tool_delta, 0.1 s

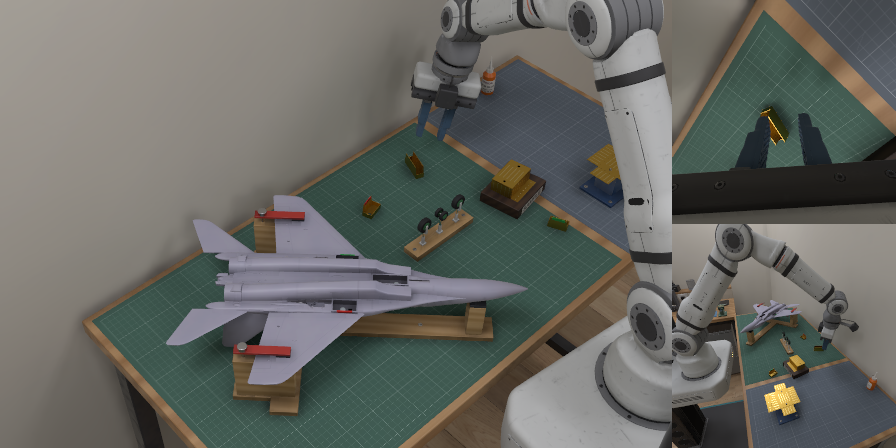R 166 1066 1269, -20 98 -8, 98 19 -5, 28. Camera 1131, 0 72 70, 100 0 0

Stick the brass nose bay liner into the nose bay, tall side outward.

R484486510485503472500
